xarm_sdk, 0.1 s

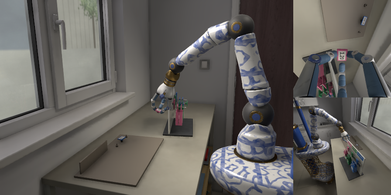R 507 -167 1036, 39 -17 -91, 80 -43 42, 30, tips 0 -21 147, 17 11 147, -24 13 146. Base. Camera 174 983 1351, 32 -92 -21, -95 -33 -2
arm.set_servo_cartesian([507.1, -166.7, 1035.5, 155.0, -2.1, 62.5])
arm.set_gripper_position(180)
arm.move_thumb(0.0, -21.4, 146.9)
arm.move_index(17.1, 11.0, 147.4)
arm.move_middle(-24.0, 13.3, 146.3)
base.move(0.0, 0.0, 0.0)

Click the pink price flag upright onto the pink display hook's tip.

arm.set_servo_cartesian([466.2, -198.4, 1040.2, 147.9, -6.6, 63.0])
arm.set_gripper_position(91)
arm.move_thumb(0.0, -11.8, 143.1)
arm.move_index(8.4, -0.8, 141.6)
arm.move_middle(-24.3, 13.4, 146.4)
base.move(-0.1, -0.1, 0.0)
